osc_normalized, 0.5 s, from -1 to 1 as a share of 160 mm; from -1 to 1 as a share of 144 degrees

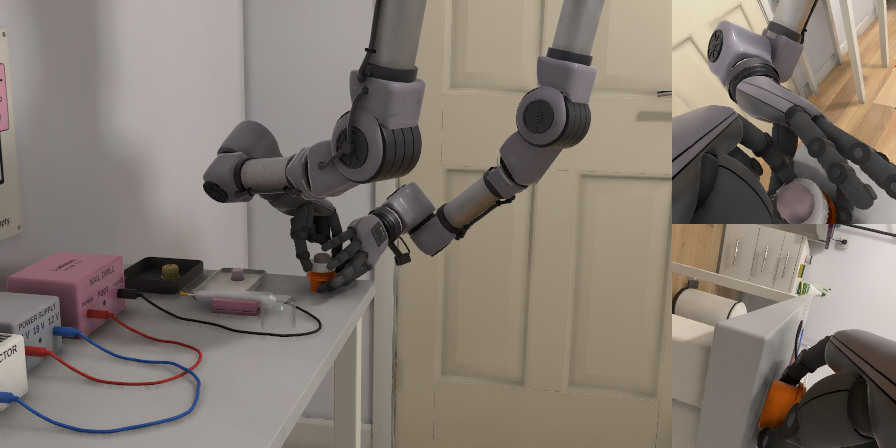R 352 72 17, 55 73 -41, -79 62 4, 68, tips 20 37 125, 24 86 126, 5 153 102, -20 145 97, -43 116 92. L 346 74 48, -20 0 -98, 1 100 0, 26, tips 16 -15 124, 22 -69 125, 5 -45 63, -12 -43 56, -28 -40 51. Base. Camera -679 1114 455, 67 -70 -23, -72 -69 0

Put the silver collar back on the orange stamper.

[0.000, 0.000, 0.000, 0.000, 0.000, 0.000, -0.11, 0.000, 0.000, 0.000, 0.000, 0.000, 0.000, 0.000, 0.000, 0.000, 0.000, 0.000, 0.000, 0.000, 0.000, 0.000, -0.021, -0.012, 0.003, 0.000, 0.000, -0.231, 0.79, -0.001, -0.057, -0.012, 0.000, 0.054, -0.019, 0.000, 0.000, 0.000, 0.000, 0.000, -0.007, 0.000, 0.000, 0.000, 0.000, 0.000, 0.000]
